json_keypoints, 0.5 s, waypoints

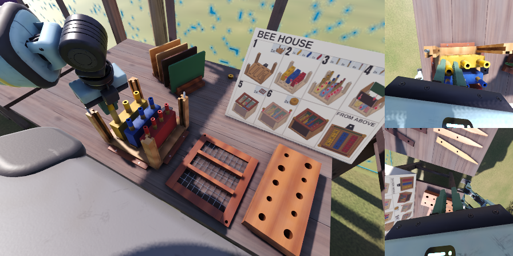R 440 -366 302, 0 0 -100, -86 -51 0, 14. L 379 408 142, 8 29 -96, 97 -25 0, 17. Base. Head 29 52. Camera 188 36 484, 55 30 -78, 48 -88 0
{"right": {"points": [440.4, -365.8, 421.6, 454.8, -356.9, 301.6, 425.2, -374.3, 301.7]}, "left": {"points": [369.9, 373.4, 256.4, 397.1, 403.1, 141.8, 361.3, 412.3, 141.7]}, "base": [0.0, 0.0, 0.000], "head": [0.500, 0.899]}

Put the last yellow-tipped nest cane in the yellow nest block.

{"right": {"points": [440.9, -365.7, 421.5, 454.9, -356.6, 301.5, 425.3, -373.9, 301.6]}, "left": {"points": [370.4, 372.6, 220.6, 394.2, 404.0, 106.2, 364.3, 411.7, 106.2]}, "base": [0.1, 0.0, 0.000]}
